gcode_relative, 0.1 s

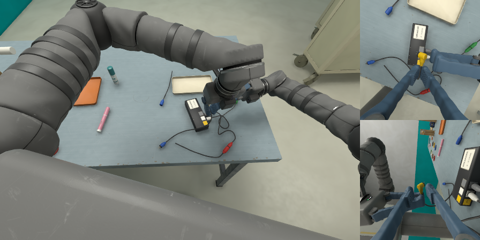R 486 -10 144, -53 85 0, 22 14 -97, 28. L 437 0 140, 21 14 -97, 52 -85 -1, 3. Camera 86 17 612, 51 13 -85, 25 -97 0

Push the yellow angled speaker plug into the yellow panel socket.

T1 G91 G1 X-0.4 Y1.0 Z1.7 A-3.1 B-1.9 C-0.7 S28.2
T2 G91 G1 X0.0 Y0.0 Z0.0 A0.0 B0.0 C0.0 S0.3
